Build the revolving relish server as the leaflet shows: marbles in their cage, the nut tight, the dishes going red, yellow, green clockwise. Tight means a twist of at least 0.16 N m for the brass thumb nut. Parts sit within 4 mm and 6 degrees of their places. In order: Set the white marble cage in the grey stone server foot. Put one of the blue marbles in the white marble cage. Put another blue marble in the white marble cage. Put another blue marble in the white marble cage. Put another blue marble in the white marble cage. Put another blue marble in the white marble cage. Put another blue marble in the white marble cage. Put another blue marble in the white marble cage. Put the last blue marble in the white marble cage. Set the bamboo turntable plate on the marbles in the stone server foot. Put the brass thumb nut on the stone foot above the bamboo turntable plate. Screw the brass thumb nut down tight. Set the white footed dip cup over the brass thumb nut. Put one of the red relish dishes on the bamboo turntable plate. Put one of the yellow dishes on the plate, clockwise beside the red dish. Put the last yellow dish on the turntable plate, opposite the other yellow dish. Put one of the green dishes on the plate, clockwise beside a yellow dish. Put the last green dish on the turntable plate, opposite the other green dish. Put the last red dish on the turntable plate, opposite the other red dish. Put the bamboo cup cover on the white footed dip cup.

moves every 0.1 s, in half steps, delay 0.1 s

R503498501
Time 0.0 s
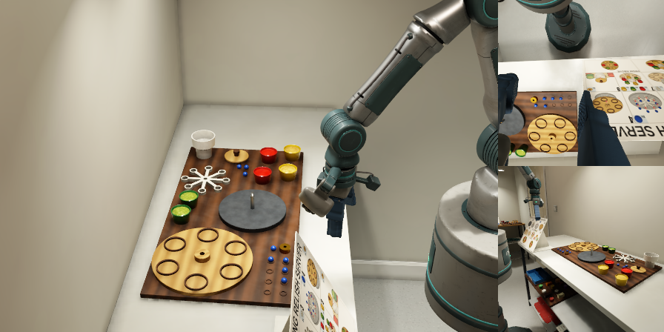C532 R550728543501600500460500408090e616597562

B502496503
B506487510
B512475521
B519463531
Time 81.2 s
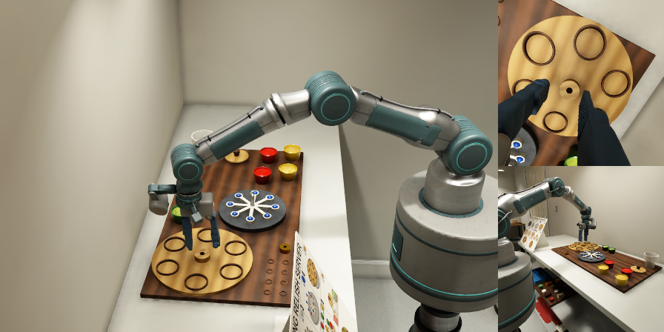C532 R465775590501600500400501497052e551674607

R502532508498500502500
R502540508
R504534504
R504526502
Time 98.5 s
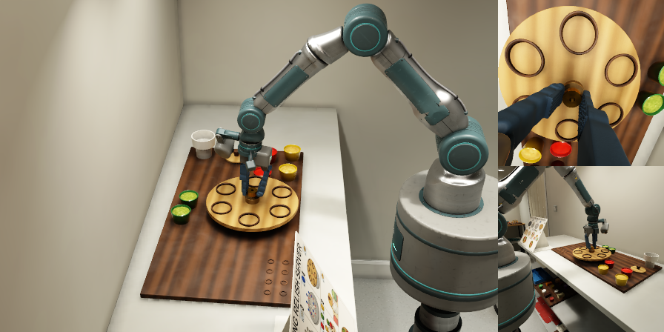C532 R501771647495600503407494536029e574643635

R512500510500612500500
R514500507502608499500
R513500506501592498500
R511500501500572500500
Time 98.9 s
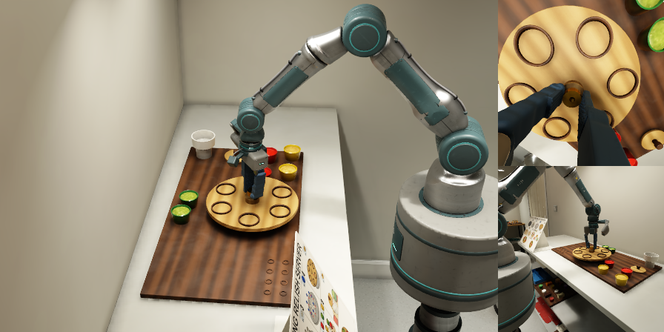C532 R503771650499600506458495590029e573643635

R508500501500542500500
hold
R502500498500504500500
hold
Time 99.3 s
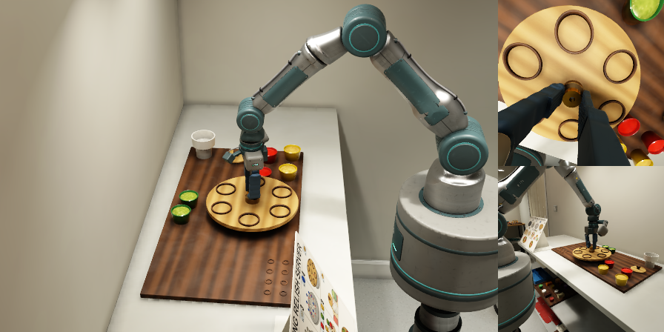C532 R504771650501600506482495598029e573643635

hold
R502502498500500500510
R502502498500500500508
hold
hold
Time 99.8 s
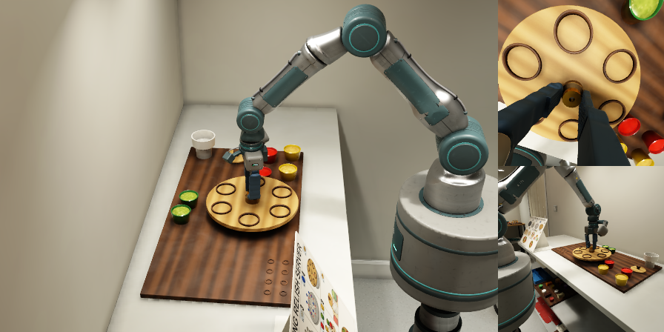C532 R504772650501600506483495598037e573643635

R502498498500494500500
R498498500500472500500
R494498499500446500500
R488498497500418500500
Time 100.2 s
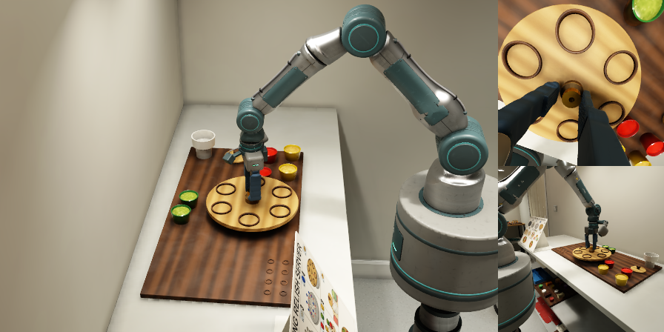C532 R503772650501600506475495597037e573643635

R487496493500398500500
R488496489499388502500
R491496485499386502500
R495498484498386501500
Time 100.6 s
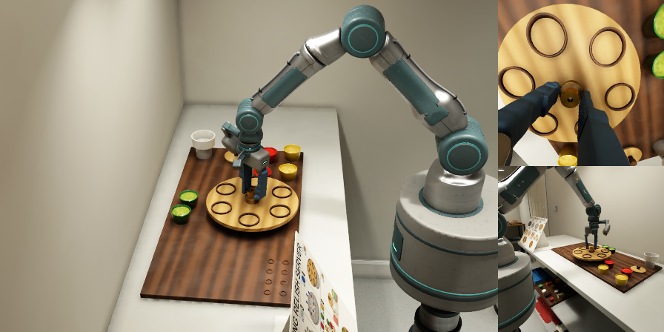C532 R501772649497600504420495560037e573643635

R497498481500386500500
R501498481500388500500
R507496482498388502500
R510496483498386502500
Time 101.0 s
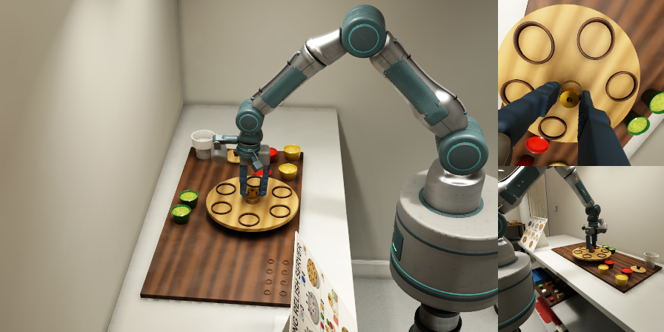C532 R500772645495600500401495484037e573643635

R513498486498386499500
R514498488500386500500
R517498491500388500500
R520498493500388500500
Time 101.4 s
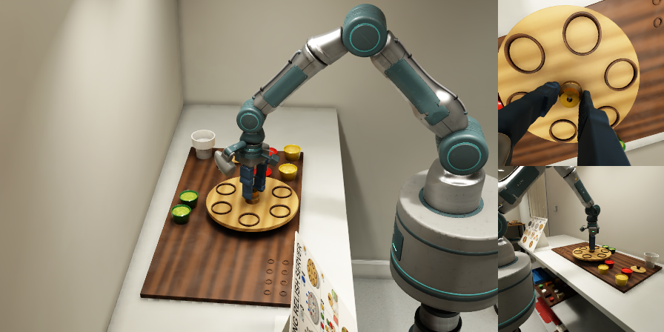C532 R502772642496600495443494418037e573643635

R521498497499386498500
R518498500500386498500
R518498504500388498500
R517498507500388500500
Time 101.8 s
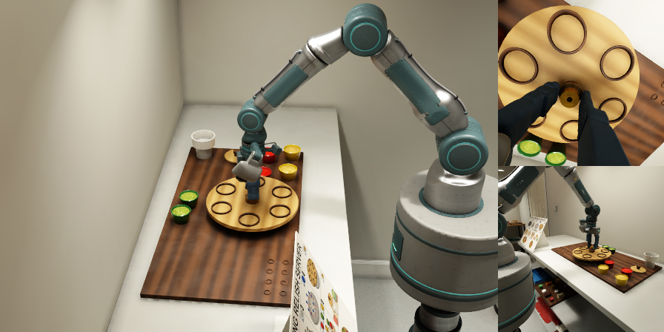C532 R505772641501600493520493402037e574643635

R517496511500386500500
R515496514500386500500
R511498517500388500500
R507498517500388500500
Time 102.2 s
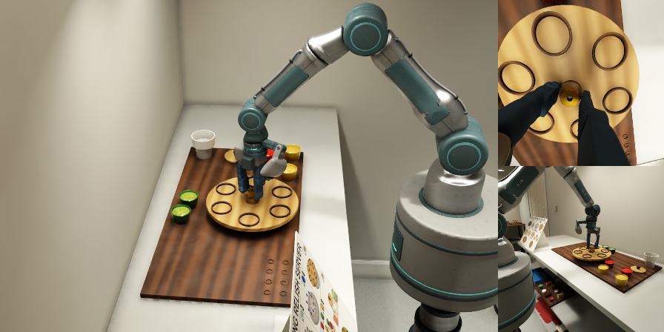C532 R508772643505600495585493447037e574642635

R505498517502388499500
R501498518502386500500
R498498516500386500500
R493498515500388500500
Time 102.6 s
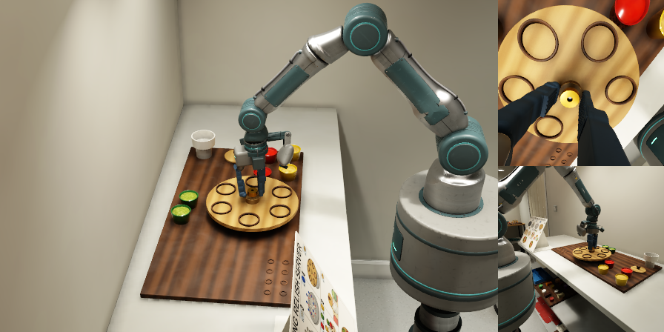C532 R509772647506600500597494524037e574643636

R490498513502390501500
R490498510502404501500
R491498505501426501500
R496498501500458500500
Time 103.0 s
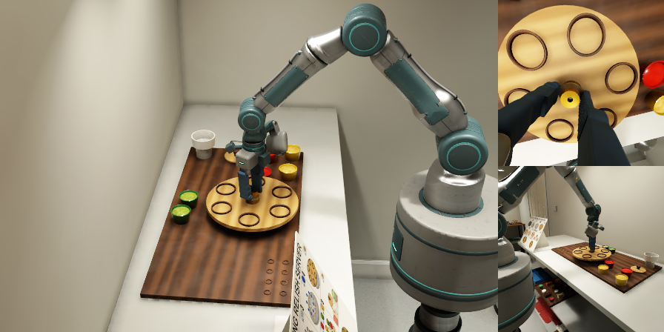C532 R507772650504600504553495585037e573643636

R498498496
hold
hold
hold
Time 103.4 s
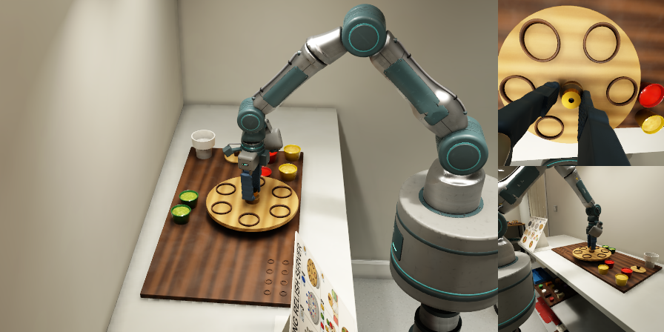C532 R506772650503600504536495593037e573643636

R502496499500500500463
hold
hold
hold
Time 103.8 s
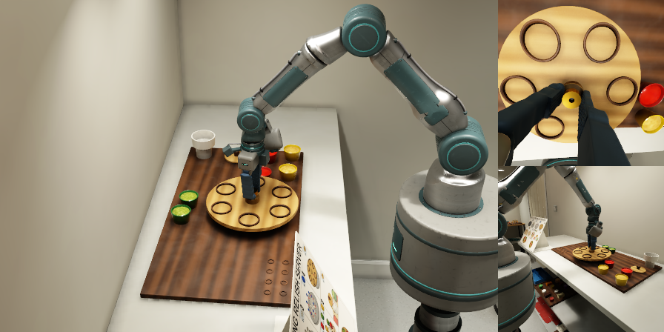C532 R506772650503600505536495593029e573643636

R504498500501514502500
R507498497501540502500
R510498493500570500500
R513498490499594498500
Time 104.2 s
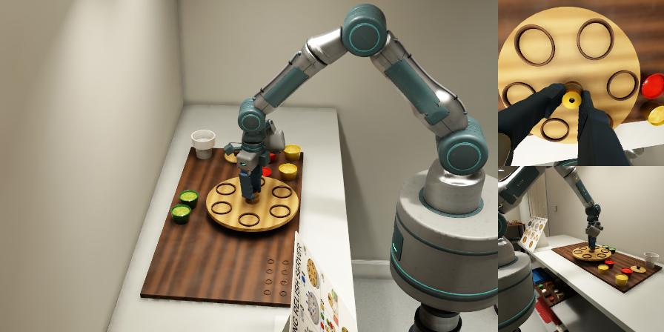C532 R506772649503600505553494585028e573643635

R511498489500608500500
R509498487500612500500
R506498485500614500500
R503498484498614499500
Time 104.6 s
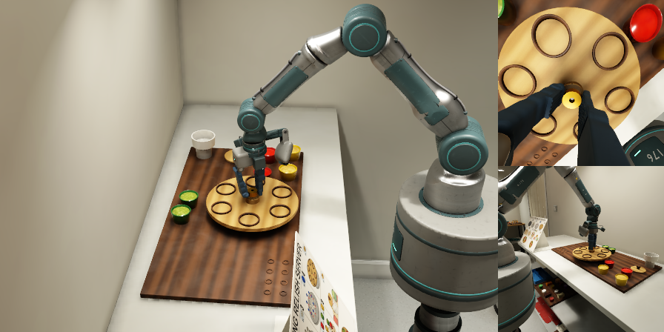C532 R508772647506600501597494525028e573643635

R500498484498614500500
R497498484500612500500
R494498485500612500500
R491498487500612500500
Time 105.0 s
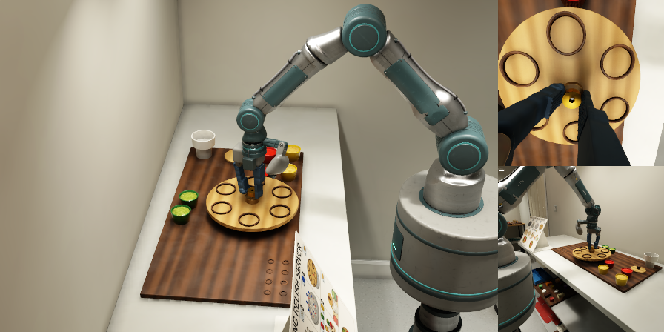C532 R508772644506600497585493447028e573643636

R490498490498614501500
R488498493499614502500
R487498495499614502500
R486498498499612502500
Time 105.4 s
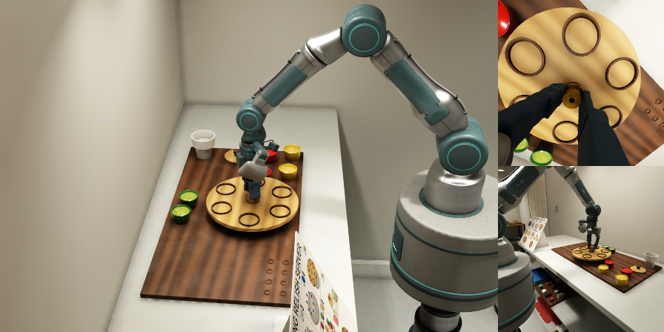C532 R505772642502600493520493402028e573643636

R486498501500612500500
R486498504500614500500
R487498506501614502500
R490498511501612502500
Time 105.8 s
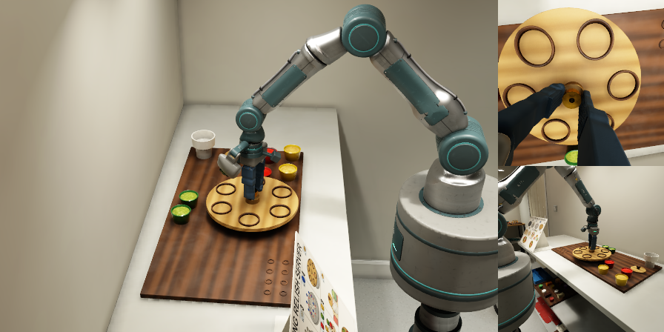C532 R502772643498600494443494418028e573643636

R492498512501612501500
R495498514502614501500
R498498514502614501500
R501498515502612500500
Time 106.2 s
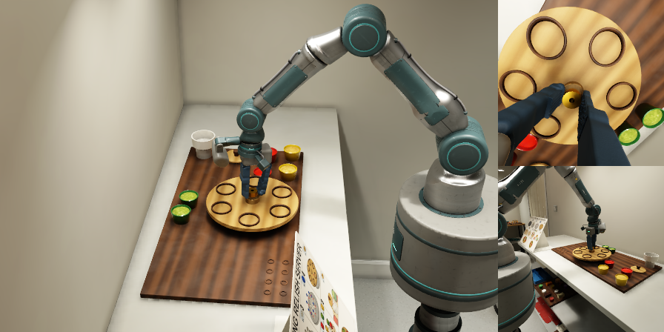C532 R501772645495600498401494485028e573643636

R504498514500612500500
R506498513500614500500
R511498513500614500500
R512498511502614499500
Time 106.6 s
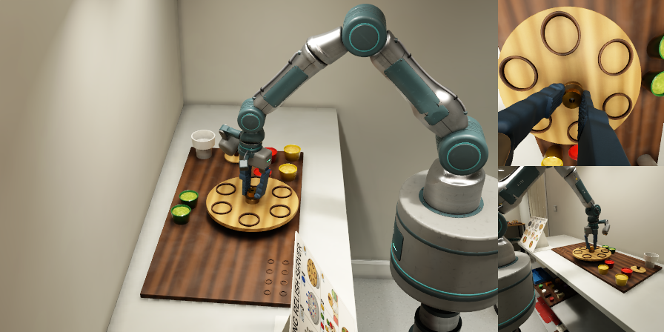C532 R501772648495600502421495561028e573643636

R513498507501604499500
R514498504501586498500
R510498502500558500500
R506498502500528500500
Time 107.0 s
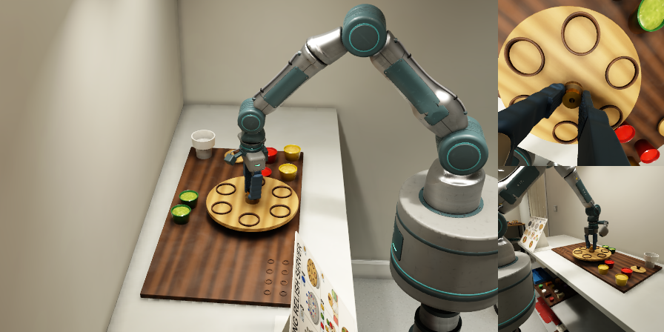C532 R503772650499600505476495597028e573643636

hold
hold
R502498500500500500510
R502498500500500500508
hold
